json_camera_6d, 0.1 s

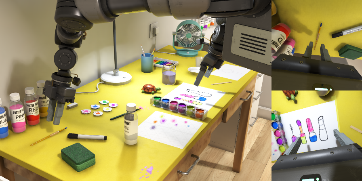R 283 -51 1415, -30 79 53, 53 -33 78, 110. L -276 97 1113, -23 96 13, 75 26 -60, 26. Camera 591, 1 -92 -40
{"right": {"position": [0.283, -0.051, 1.415], "rotation": [-0.794, -0.518, 0.316, 0.527, -0.329, 0.784], "gripper": 0.110}, "left": {"position": [-0.276, 0.097, 1.113], "rotation": [0.617, 0.043, 0.786, 0.752, 0.264, -0.604], "gripper": 0.026}}

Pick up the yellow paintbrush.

{"right": {"position": [0.283, -0.051, 1.415], "rotation": [-0.793, -0.520, 0.317, 0.528, -0.327, 0.784], "gripper": 0.110}, "left": {"position": [-0.277, 0.123, 1.122], "rotation": [0.608, 0.038, 0.793, 0.759, 0.265, -0.594], "gripper": 0.026}}
